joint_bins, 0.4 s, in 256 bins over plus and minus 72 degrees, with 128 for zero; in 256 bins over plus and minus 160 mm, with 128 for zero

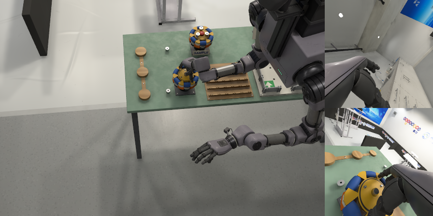R joints -16 -4 108 -40 -86 81, 313 -352 938, 0 1 -100, 15 -99 -1, 72, tips 15 -12 123, 26 105 124, 5 43 74, -11 40 66, -27 37 59. L joints -18 8 125 158 25 -167, 484 216 1095, 72 25 -65, -69 13 -71, 96, tips 15 12 123, 26 -105 124, 5 -106 125, -16 -106 122, -40 -102 103. Torso joints 632. Base. Camera 877 718 2556, -19 -48 -86, -94 35 1

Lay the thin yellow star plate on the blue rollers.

127 128 128 128 132 125 188 128 128 128 128 128 128 128 128 128 128 128 128 128 128 128 128 128 128 128 128 128 255 128 128 128 128 128 128 128 128 128 128 128 128 128 128 128 128 128 128 128
